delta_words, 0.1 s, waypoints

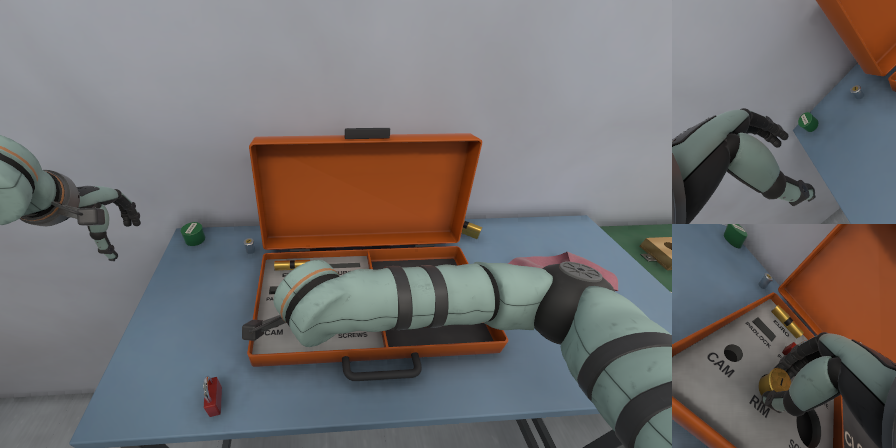R -41 458 309, -2 100 3, -7 -3 100, 22, tips 13 21 105, 18 56 105, 4 56 105. L -330 333 364, 0 100 6, 6 6 -100, 60, tips 13 -3 105, 18 -76 106, 3 -76 106. Base. Camera 493, 1 64 77, 100 -1 0

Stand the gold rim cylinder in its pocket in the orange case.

R up 1 close 14t500504499i500497499m500498499 L right 0 tipaway 0 close 1t500499500i500500500m500500500 B500500500
